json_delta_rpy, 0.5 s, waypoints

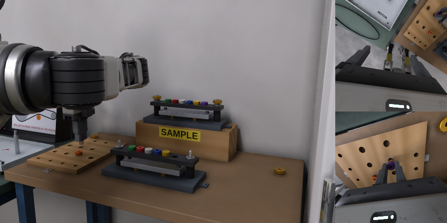R 524 -33 39, 1 0 -100, 94 -34 1, 21. L 368 168 244, 0 0 -100, 0 -100 0, 110. Base. Camera -471 -427 347, 97 9 -21, 9 -100 0

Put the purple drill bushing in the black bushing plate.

{"right": {"position": {"x": -56.8, "y": -93.8, "z": 58.9}, "rotation": {"roll": 0.0, "pitch": 0.1, "yaw": 0.0}, "grip": 0.00}, "left": {"position": {"x": -0.2, "y": -0.2, "z": 0.1}}}
